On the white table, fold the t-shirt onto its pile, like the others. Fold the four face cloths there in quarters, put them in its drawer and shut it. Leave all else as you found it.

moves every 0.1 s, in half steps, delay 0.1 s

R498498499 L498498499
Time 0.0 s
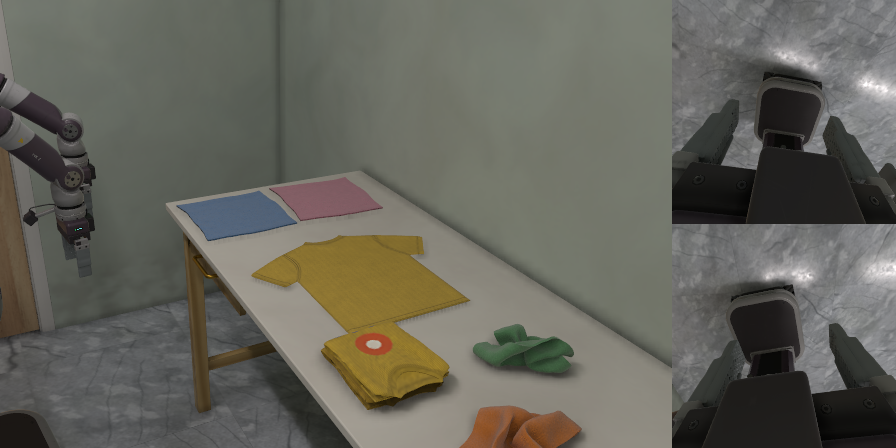C524 R354700625500600500558500419094e318596589 L337691687500600500558500419094e280600666

R498496499 L498494499
R498486499e500488500 L498486499e500488500
R500472500e502472501 L498474499e502472501
R500460500e502460501 L500460500e502460501
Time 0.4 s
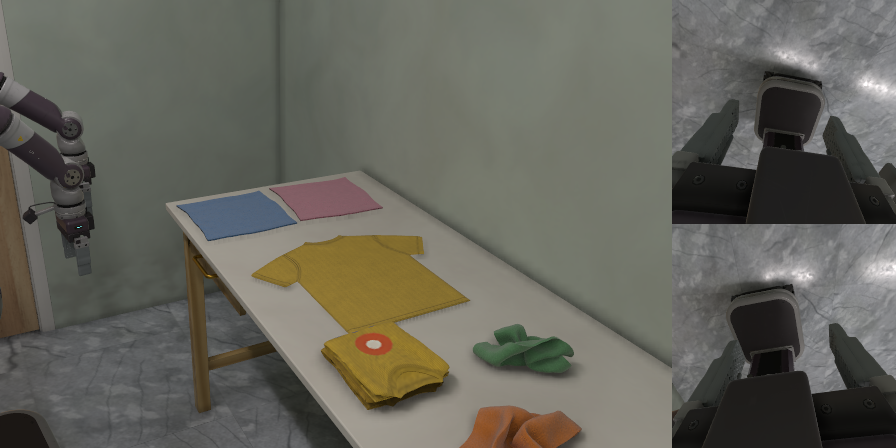C524 R354698625499600499558500419094e317595589 L337689687500600500558500419094e280599666

R498452499e496456498 L500450500e498456499
R498446499e494456494 L498444499e495456497
R498448499e496456495 L498450499e496456498
R498456499e500458500 L498456499e500458500
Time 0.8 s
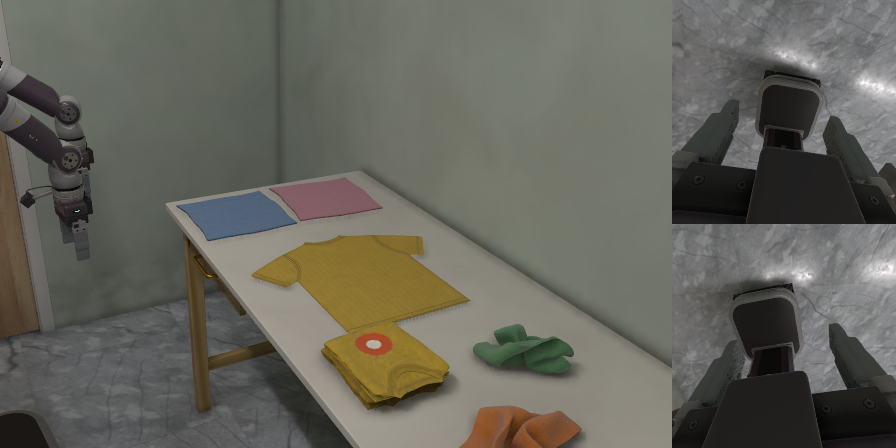C524 R354688625500600500558500419094e317586589 L337679687501600500558500419094e279590666

R498458499e502458501 L498458499e500458500
R498458499e500458500 L498456499e500458500
R498456499e500458500 L498456499e500458500
R498456499e500458500 L498456499e500458500
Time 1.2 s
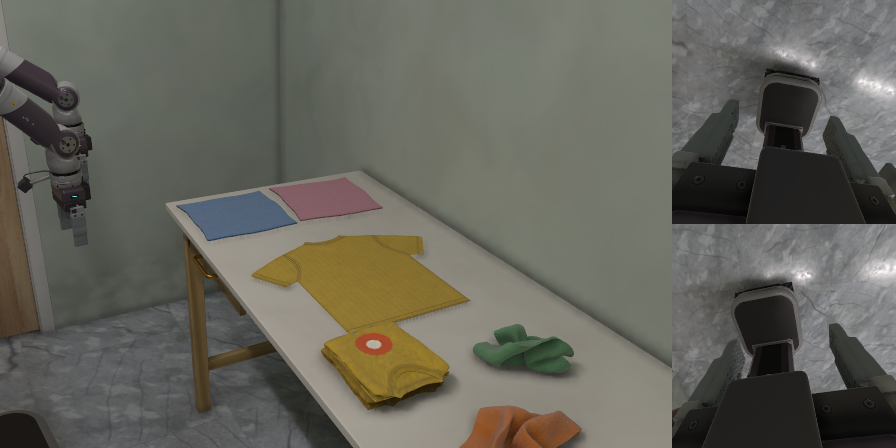C524 R354678625499600500558500419094e317575588 L337668687500600500558500419094e279579666

R498458499e500458500 L498458499e500458500
R498458499e502458501 L498460499e502458501
R498458499e502458501 L498458499e502458501
R498458499e500458500 L498456499e500458500
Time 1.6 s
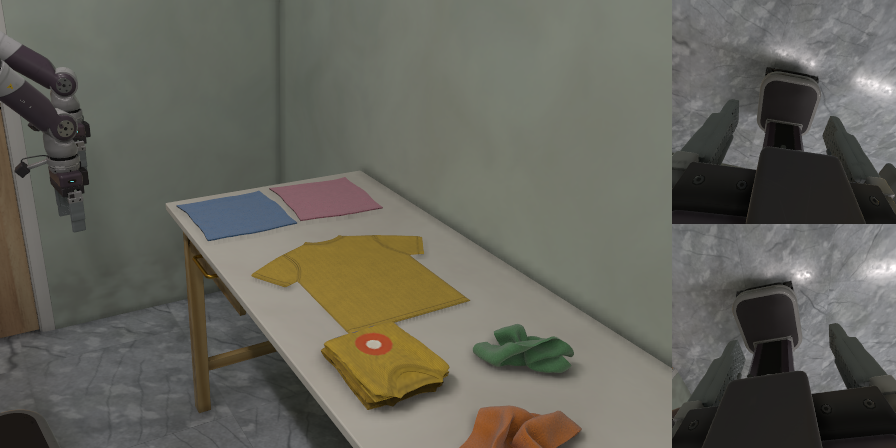C524 R354669625499600499558500419094e317566588 L337660687500600500558500419094e279570666

R498456499e500458500 L498456499e500458500
R498460499e502458501 L498460499e502460501
R498468499e506460506 L498468499e505460503
R498482499e506474506 L498482499e505474503
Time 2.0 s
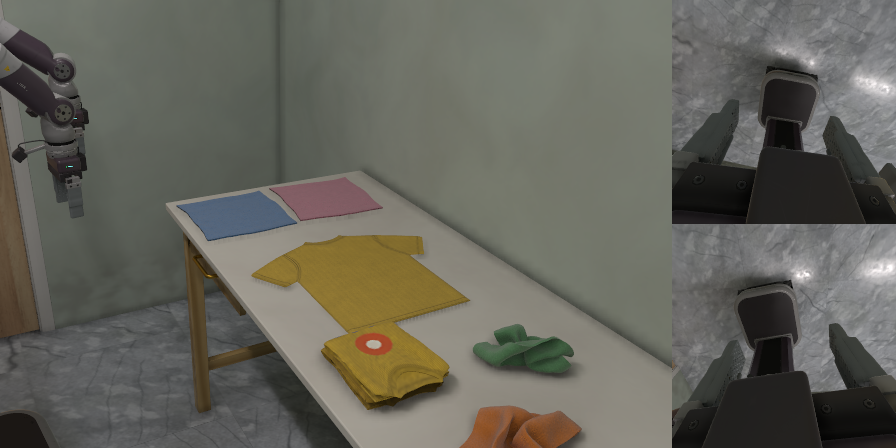C524 R354661625499600499558500419094e317557589 L337652687500600500558500419094e280561666

R499492502
hold
hold
hold
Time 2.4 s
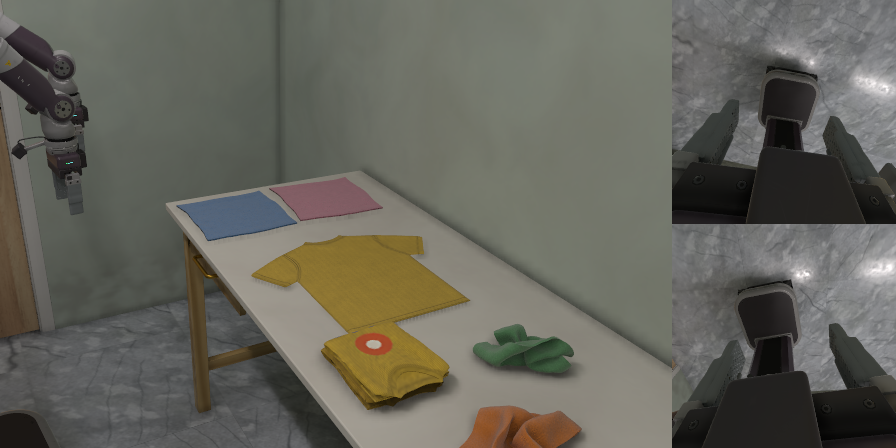C524 R354660625499600499558500419094e318556589 L337651687500600500558500419094e280560666

hold
E503506
E514525
E526547
E533558
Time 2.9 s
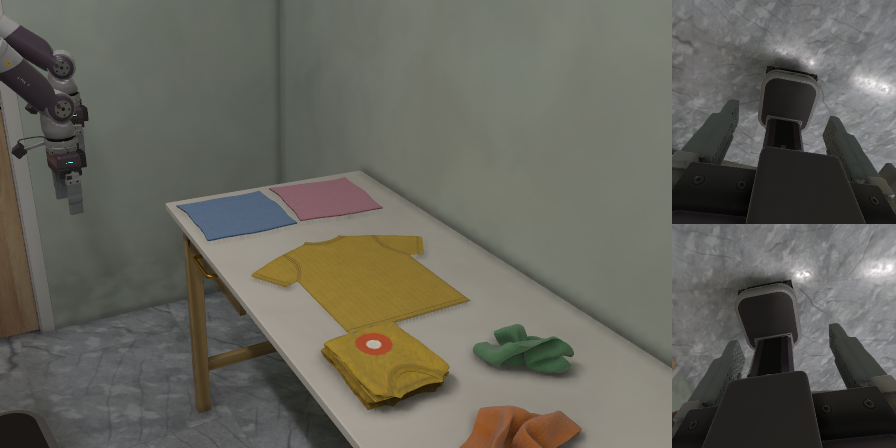C524 R354660625499600500558500419094e318556589 L337651687500600500558500419094e280560666

E527548
hold
hold
hold
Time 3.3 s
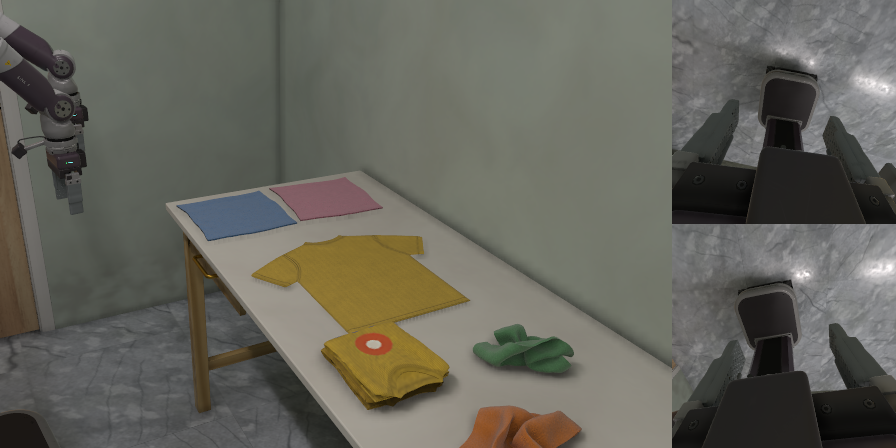C524 R354660625499600500558500419094e318556589 L337651687500600500558500419094e280560666

hold
hold
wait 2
B502498500
B505495499
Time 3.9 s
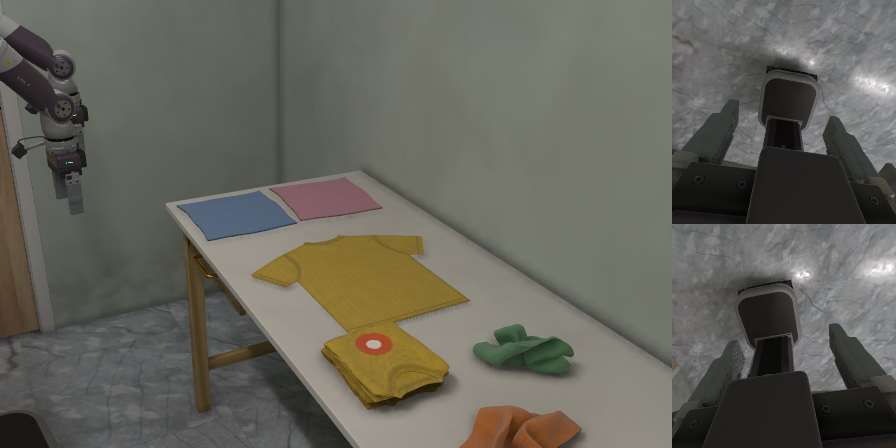C524 R354660625499600499558500419094e317556589 L337651687500600500558500419094e280560666

B510490498
B516485498
B521480497
L506500499 B525476496
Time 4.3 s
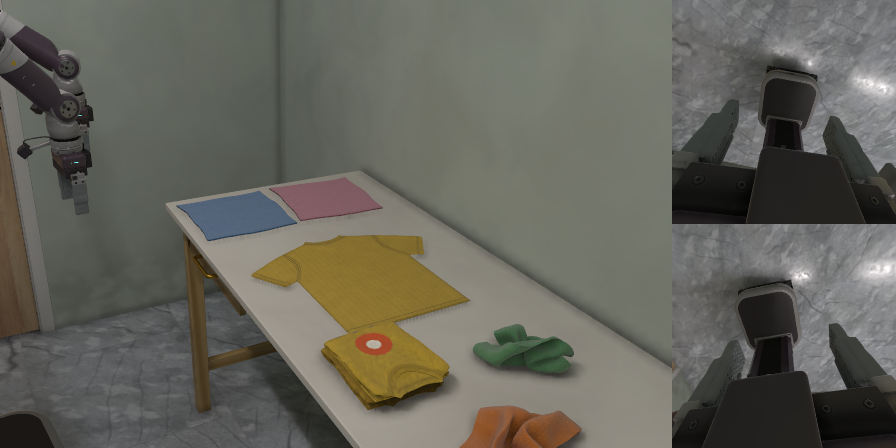C524 R358660624500600499558500419094e323556588 L342651686501600500558499419094e286560665

B529472496
B534467496
B538463495
B541460494
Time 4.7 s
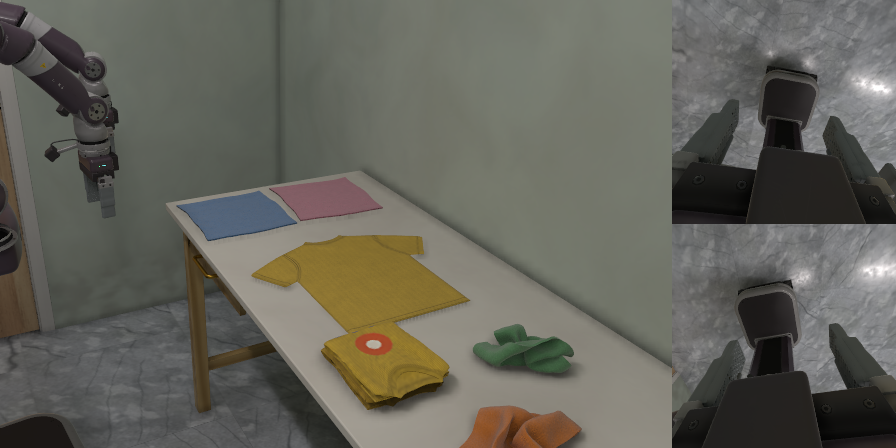C524 R376660620500600499557500418094e340556585 L360651683501600500557499418094e303560663

B544457493
B547454493
B550452493
B552450493
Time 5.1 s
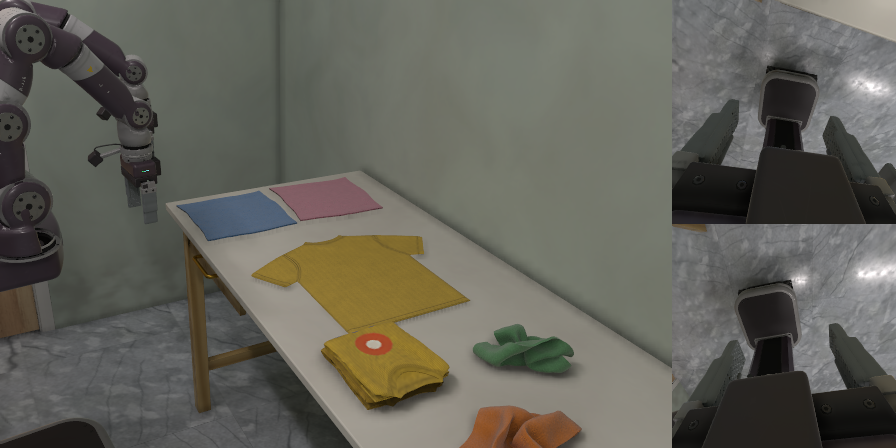C524 R401660614500600499556500417094e364556580 L387651677501600500556500417094e330560658

B552449493
B553448492
B553448492
B554448492
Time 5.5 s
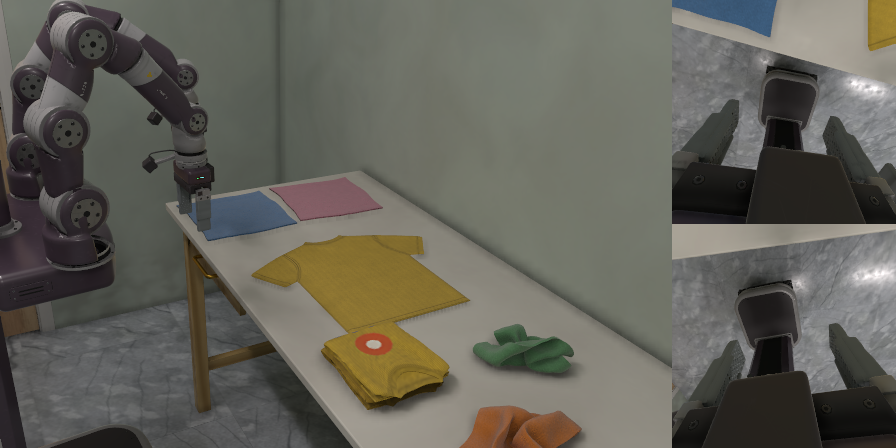C524 R432660607499600500554500416094e394556573 L419651670500600500554500416094e361560652

B553449493
B552450493
B550451493
B548453493
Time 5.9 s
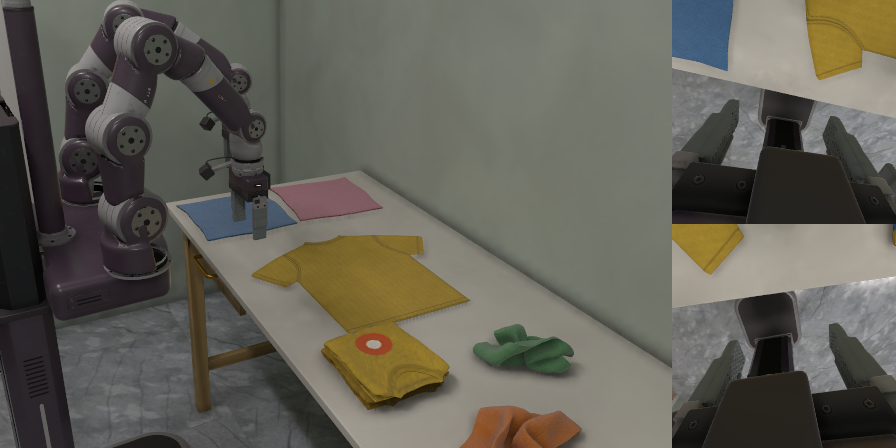C524 R463660599499600500552500415094e424556566 L452651662500600500552500415094e393560646

B546456493
B543459494
B539462494
B535466495
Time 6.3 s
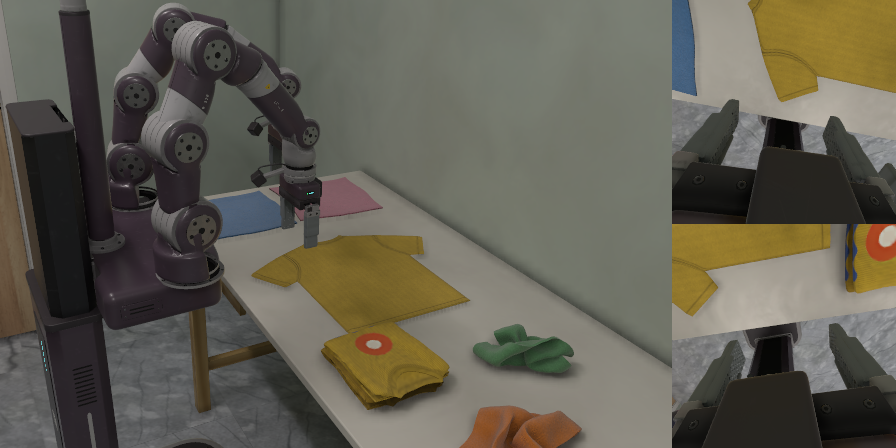C524 R490660591499600500550500413094e450556559 L480651654500600500550500414094e421560639

B532469496
B527474496
B522478497
B518483497
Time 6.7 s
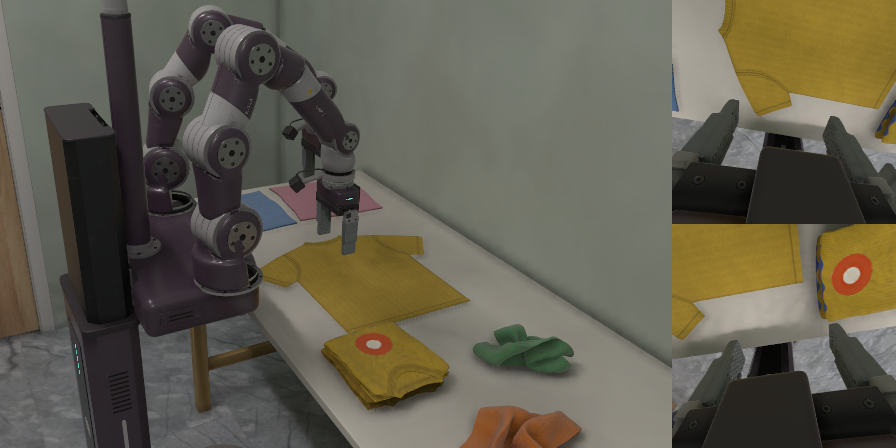C524 R509660585499600500549500413094e468556554 L499651648500600500549500413094e440560634

B512488498
B507493499
hold
hold
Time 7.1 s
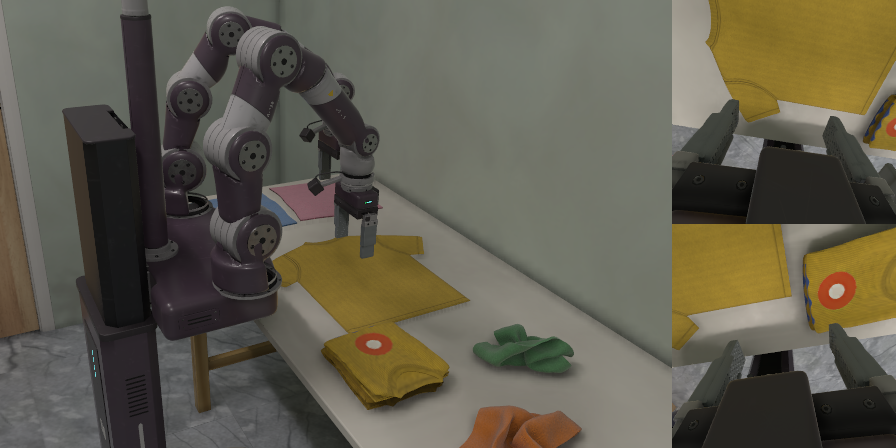C524 R516660582499600500548500413094e476556551 L507651646500600500549500413094e448560632

R497498501
hold
hold
hold
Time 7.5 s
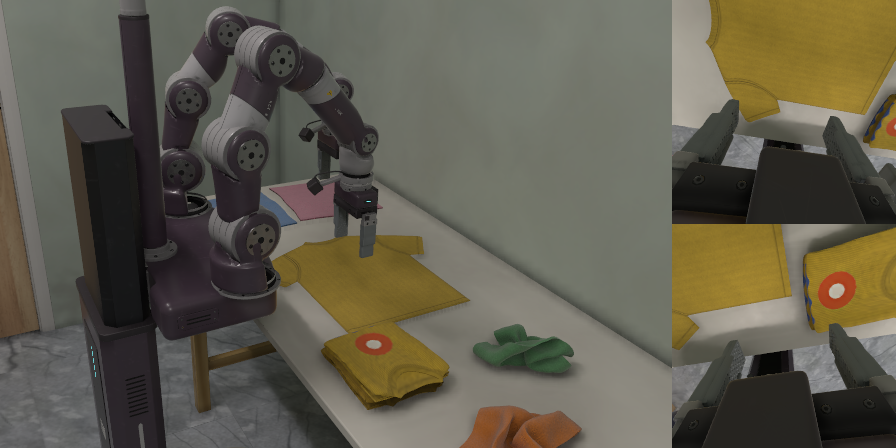C524 R516660583499600500548500413094e476556551 L507651646500600500549500413094e448560632

hold
R500510500500486500496 L485514498500514500496
R502524501500472500492 L474528497500526500492
R502530501500468500500 L470536497500532500500
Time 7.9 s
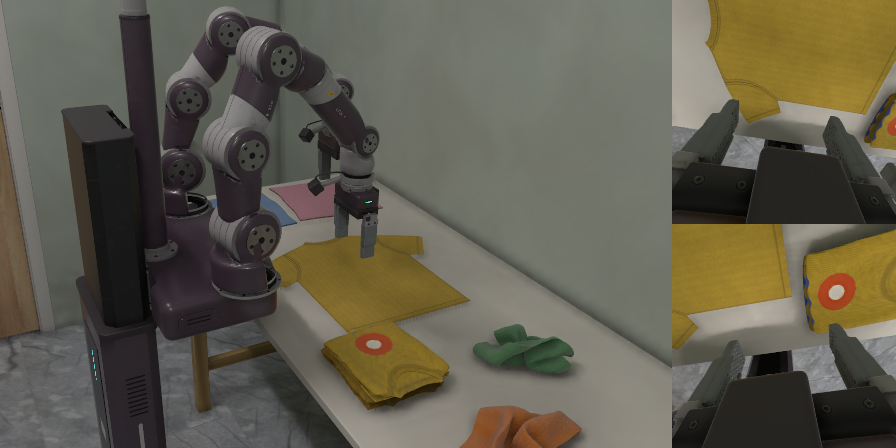C524 R516661583499600500552500414094e477556552 L506652646500600500545500411092e448560632

R502530501501468498497 L470536497500532500497
R502528501501466498500 L468534496500532500500
R502528501500466500496 L468534496500532500496
R503528502500468500500 L468534496500532500500
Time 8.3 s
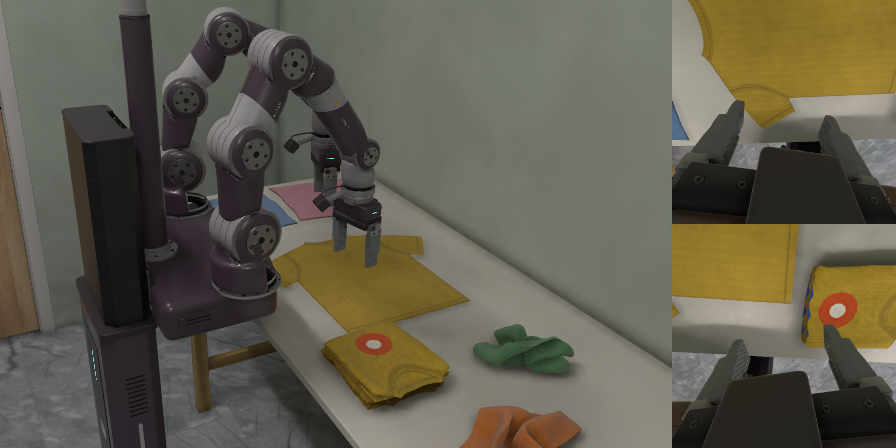C524 R517668583499600500571500430083e481558555 L500660645500600500523500403083e446560632

R503528502501468498496 L470534497500532500496
R502528501501468498500 L470534497500532500500
R502528501500468500496 L470534497500532500496
R502528501500468500500 L470534497500532500500
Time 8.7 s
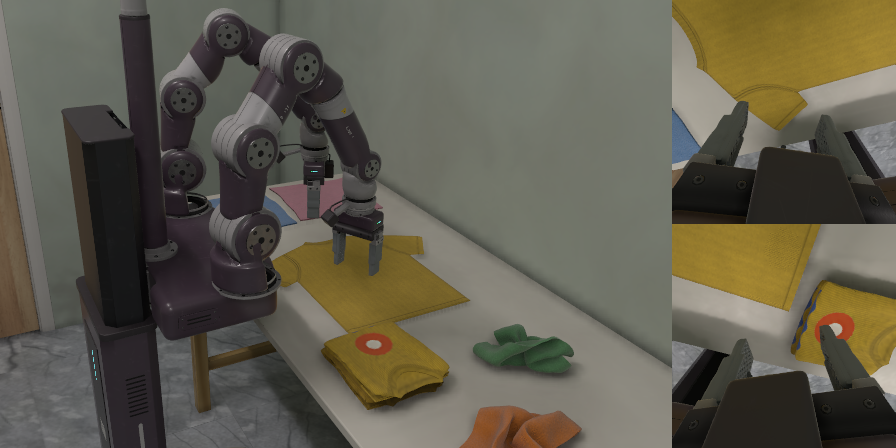C524 R518675583499600500587500451071e487561560 L493669645500600500496500400071e447561633

R503528502501468498497 L470534497500532500497
R503528502501468498500 L468534496500530500500
R502530501501468498496 L468534496500532500496
R502528501501468498500 L470534497500532500500
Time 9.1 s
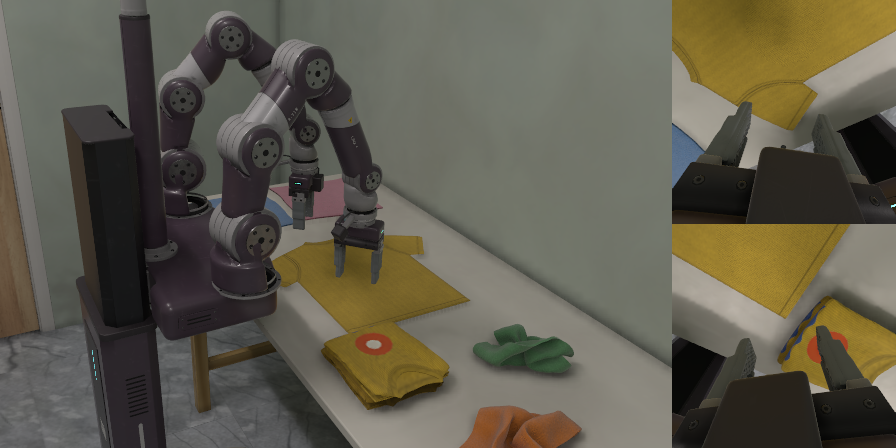C524 R519681584499600500597501474064e492564563 L486677644500600500473500404064e448563634

R502528501498468499496 L470534497500532500496
R502528501498466499500 L470534497501532498500
R503528502500466500496 L468536496500532500496
R502528501501468498500 L468534496500532500500
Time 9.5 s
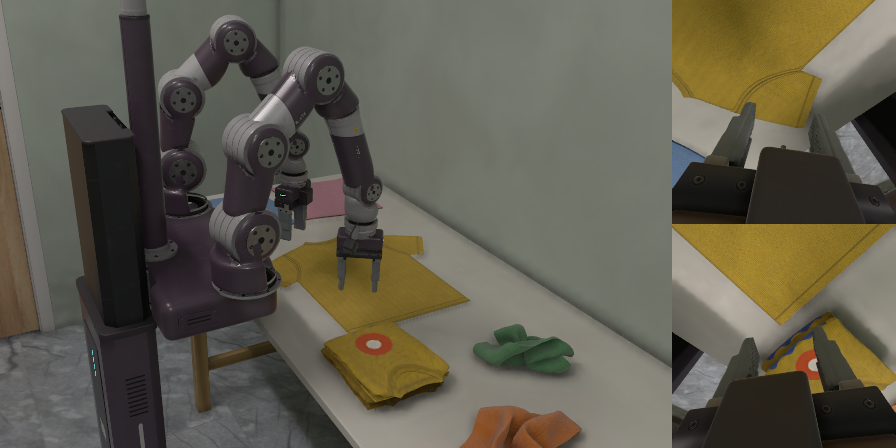C524 R520687584500600499600500495060e495567566 L481684644500600500453500412060e450565635

R502528501501468498496 L470534497500532500496
R502528501500468500500 L470534497500532500500
R503528502500468500497 L468534496500530500497
R502530501501468498500 L471534495501530498500
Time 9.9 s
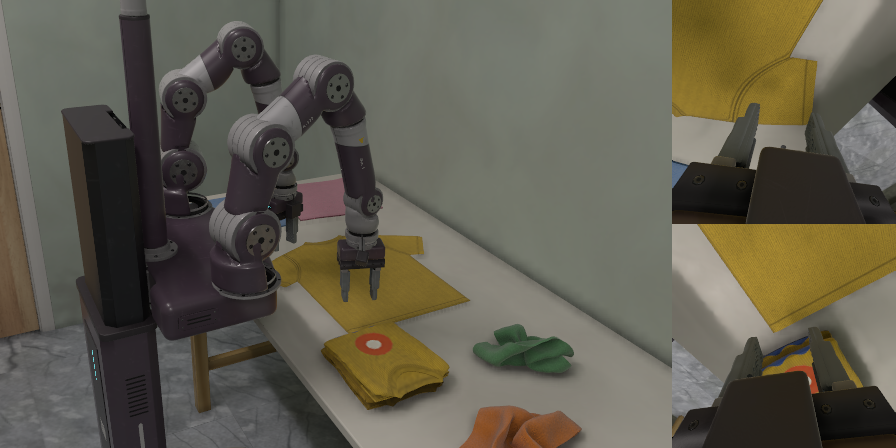C524 R520693585500600499598500519052e500571569 L475692643500600500433500426052e453568637

R503528502501466498496 L471534495501532498496
R502528501501468498500 L470534497500532500500
R503526499500470500500 L470532497500530500500
R502516501500482500500e512512507 L481520496500520500500e504518505
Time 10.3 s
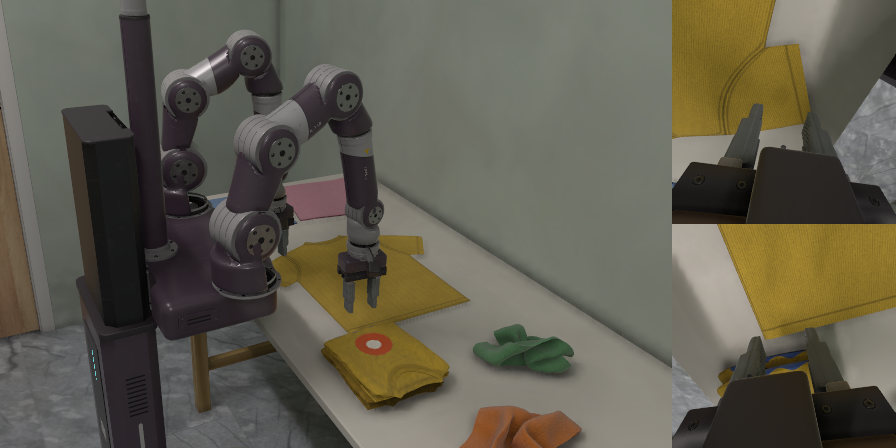C524 R521701585500600500589500545045e505577573 L468700642500600500416500445045e459575639

R500504500500494500500
hold
hold
hold
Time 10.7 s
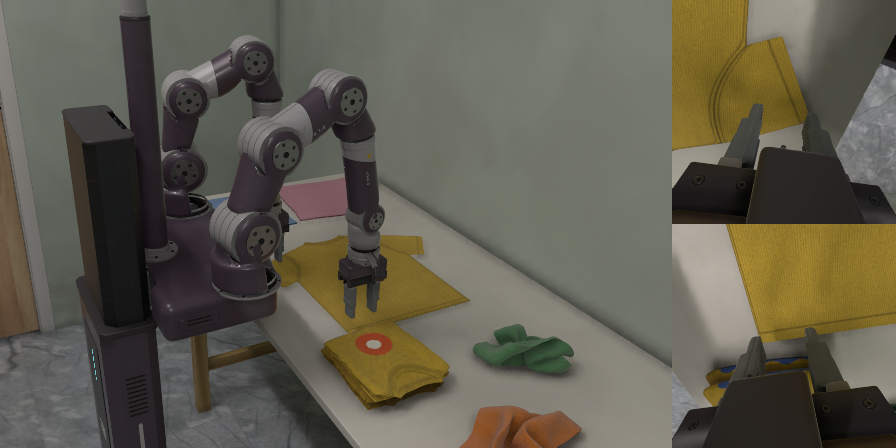C524 R522702585500600500587500550045e505578574 L467702642500600500413500450045e458576639

hold
R491510495501500498494 L496512500500500500495
R485522494501500498489 L492524498500500500491
R483528493500500500500 L490528497
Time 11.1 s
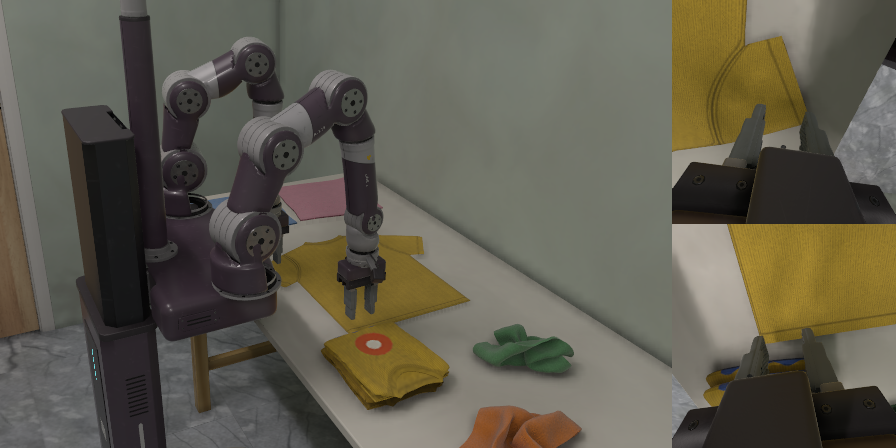C524 R521704585500600500587500550034e506579574 L466704642500600500413500450036e459577640

R485528494 L490526497
R489522496 L496520500
R494514499 L496514500
R498510499 L498510499
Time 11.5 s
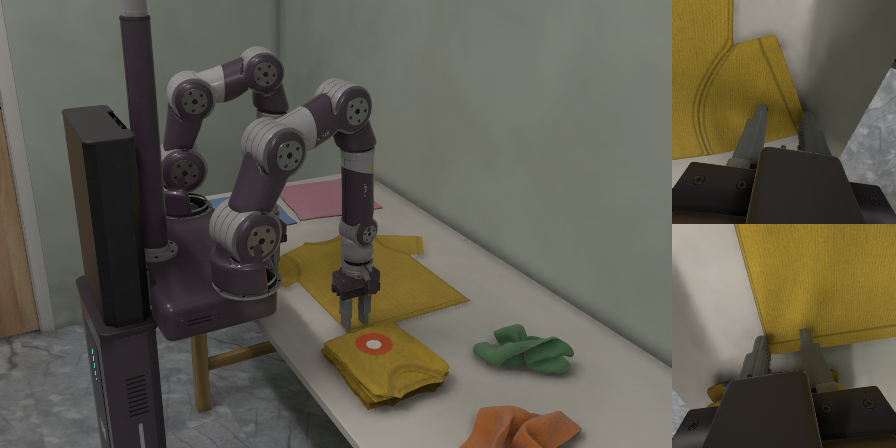C524 R518710584500600500587500550034e508584577 L465710642500600500413500450036e464583642

R498510499 L498510499
hold
L498502499
R498498499
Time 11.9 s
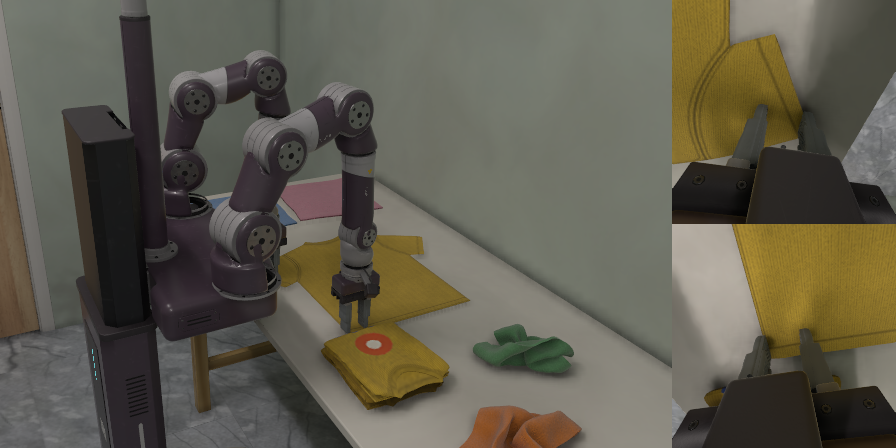C524 R518711584500600500587500550034e509585577 L465711642500600500413500450036e465584642

hold
hold
hold
L498498499
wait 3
R498502499 L498504499
R499506497 L498508499
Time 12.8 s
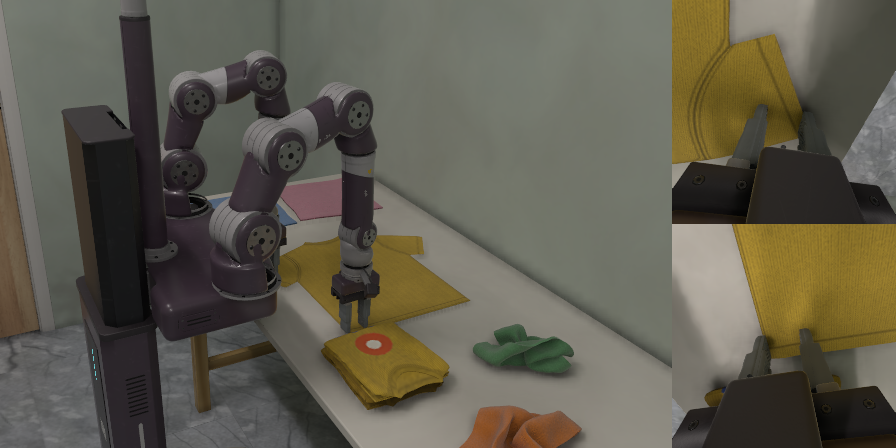C524 R518711584500600500587500550034e509585577 L465711642500600500413500450036e465584642

R499506497
hold
hold
R497508498 L498510499
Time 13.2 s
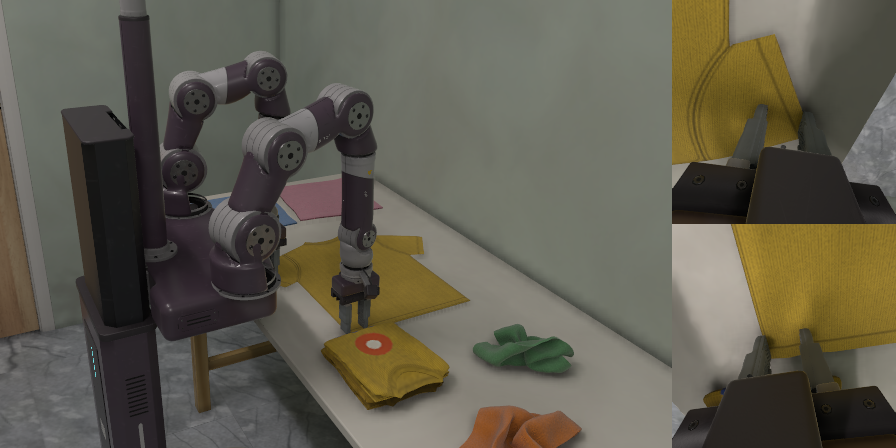C524 R518712584501600500587499550034e509586577 L465711642500600500413500450036e465584642

R497510498 L498512499
hold
R497510498 L498512499
hold
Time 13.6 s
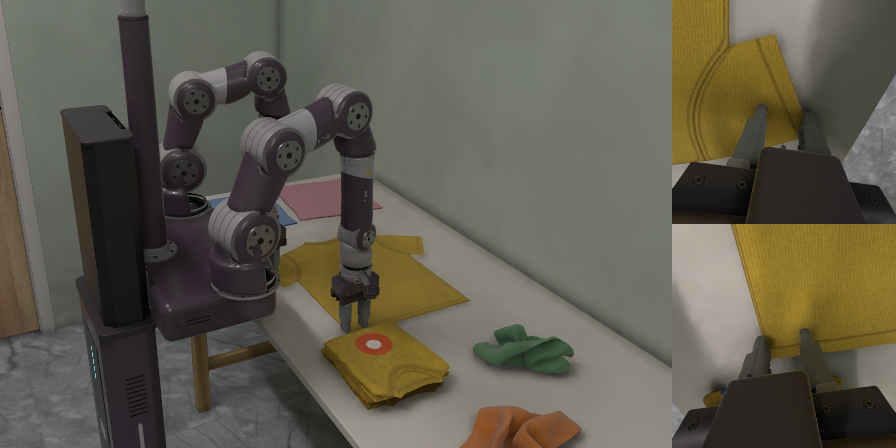C524 R518712584501600500587499550034e509586577 L465712642500600500413500450036e465585642

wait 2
R500506500499500502494 L500508500500500500494
R502502501499500502490 L502504501500500500490
R503502502 L505504503
R503502502500500500492 L507504504500500500490
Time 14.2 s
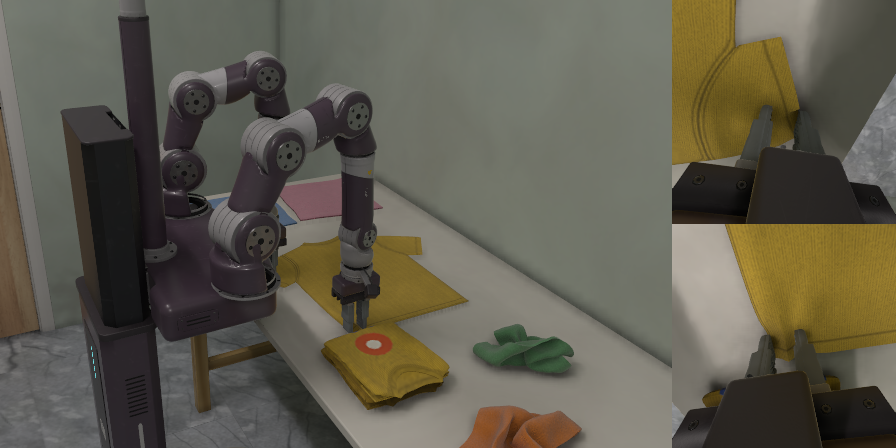C524 R519712584501600500587500550024e509586577 L465711642500600500413500450026e465585642

R505502503 L509504505500500500490
R505502503500500500495 L507504504500500500495
R505502503 L507504504
R505502503500500500497 L507504504501500498496
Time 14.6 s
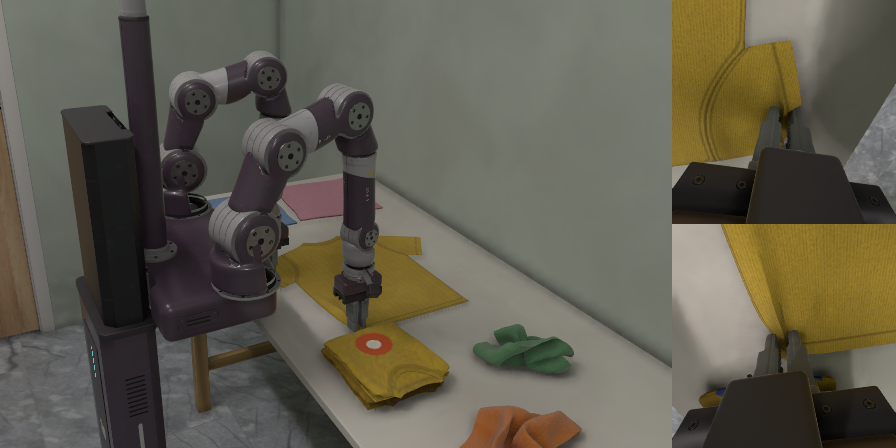C524 R520712585501600500587500550011e509586577 L466711643500600500413500450012e465585642

R507502504 L507504504
R505502503500500500497 L505504503
R503502502 L503504502
R502502501500500500503 L503504502500500500500
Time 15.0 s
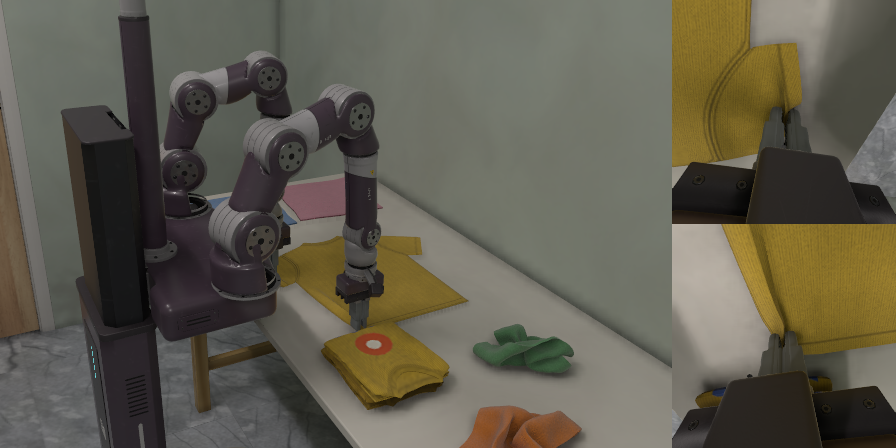C524 R521712585500600500587500550005e510586578 L468711643500600500413500450007e465585643

R502502501 L502504501
L502504501500500500495
R502502501500500500495
L502504501
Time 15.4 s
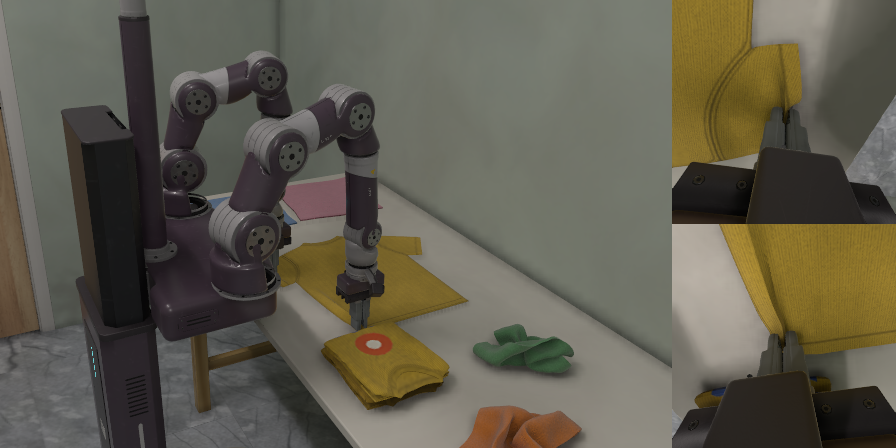C524 R521712585500600500587500550006e510586578 L468711644500600500413500450004e465585643

hold
hold
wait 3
R503492502498500503500 L510480506500500500500
R507482504496500507500 L519458511499500502500
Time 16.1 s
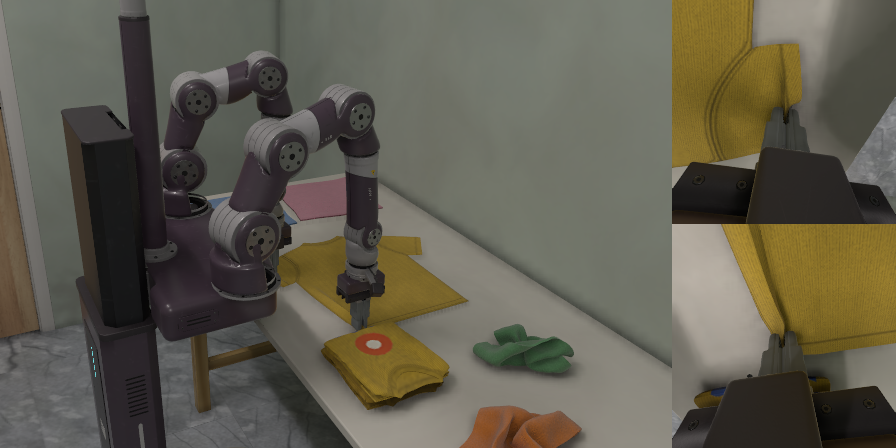C524 R521711586500600499587500550004e510586577 L468711644500600500413500450004e464583643

R507480504495500509500 L523448513497500505500
R507482504495500509500 L526450515497500505500
R507484504495500509500 L531454515497500505500
R510484506495500509500 L533458519
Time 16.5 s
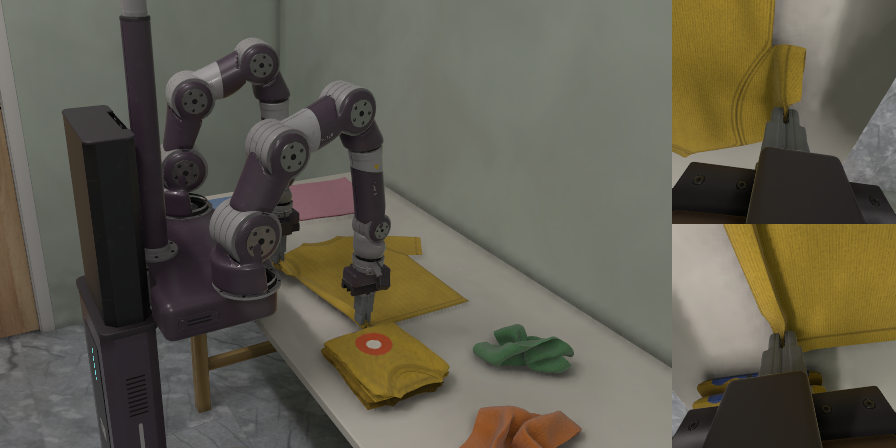C524 R523708587495600496587507550004e510584577 L473702647498600499413497450004e460576642

R512484507495500509500 L538462522498500503500
R510486506495500509500 L540466523497500505500
R512490507496500507500 L544470524
R515490506496500507500 L545476525498500503500
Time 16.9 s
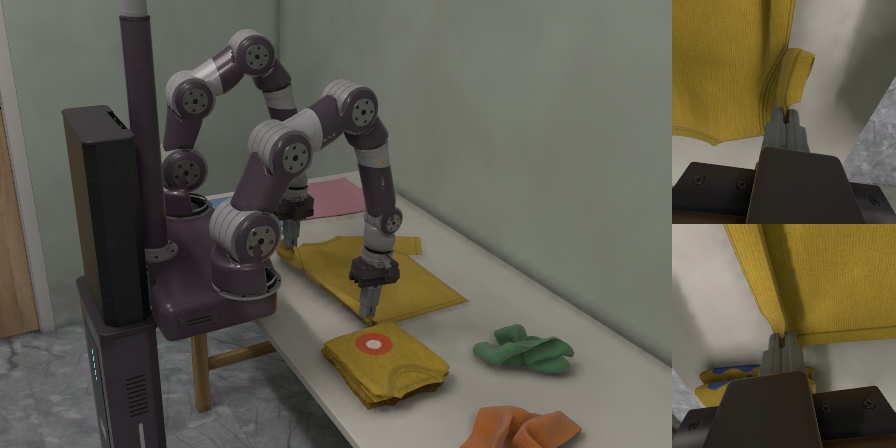C524 R526705588487599492586515549004e512584577 L482693652494600496414493450004e459572642

R515492506495500509500 L545484525498500503500
R514494508495500509500 L547488526498500503500
R514496508495500509500 L547494526498500503500
R514498508495500509500 L547500526498500503500
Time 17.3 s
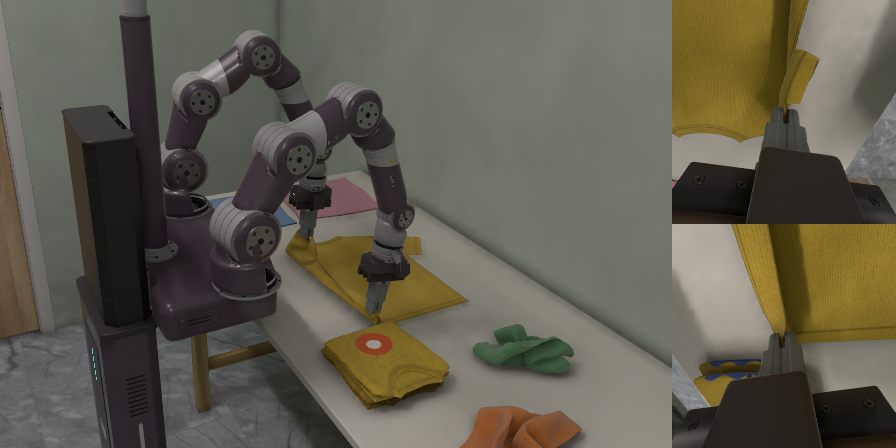C524 R529703590482598489585521549004e513585578 L491690656491599495414490450004e462574644

R512500507495500509500 L547508526498500503500
R512502507495500509500 L545514525498500503500
R512504507495500509500 L544518524498500503500
R512506507496500507500 L540524523
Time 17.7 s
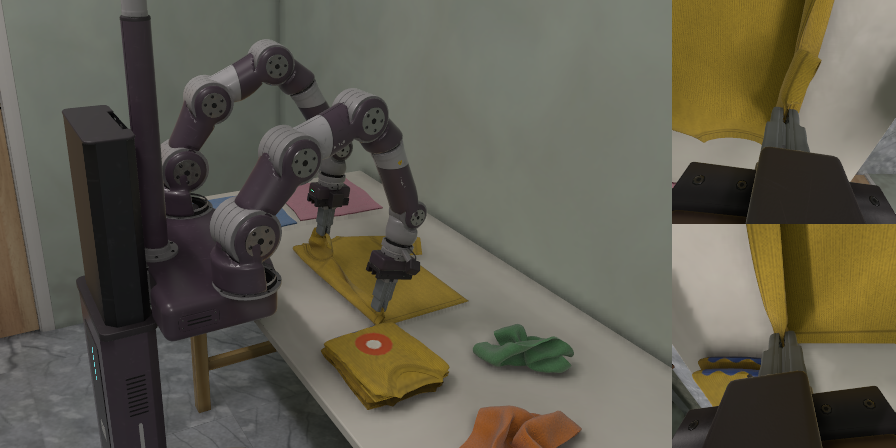C524 R532703591476596486583528548004e517589579 L501691662488599493414486450004e469580648

R513506505496500507500 L537530521499500502500
R511508504495500509500 L535534520498500503500
R509510505495500509500 L531536518
R507512504495500509500 L528542516499500502500
